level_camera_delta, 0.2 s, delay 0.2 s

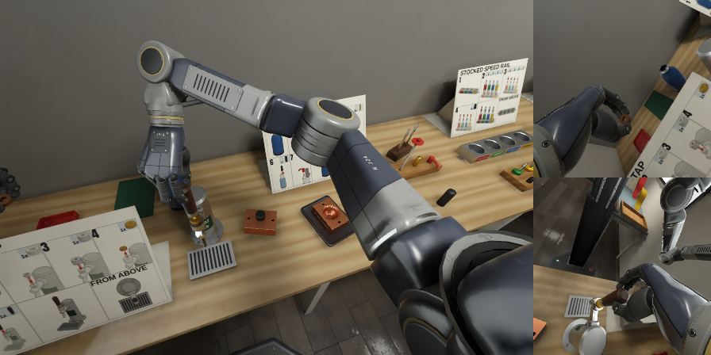R -174 390 304, 0 100 0, -9 0 -100, 25, tips 15 27 124, 23 67 125, 6 68 125, -10 42 56, -22 42 51. L -482 348 252, -21 94 27, -11 25 -96, 14, tips 15 -31 124, 24 -60 125, 6 -60 125, -10 -43 56, -22 -42 51. Base. Head -17 49. Camera 726, 0 75 66, 100 0 0

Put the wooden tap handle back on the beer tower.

R501499500500500500486t501514496i499493498m500493498r500500501l500500500 L500500500500500500486t502489497i499507498m500503499r500500500l501501501 B500500500 E501500
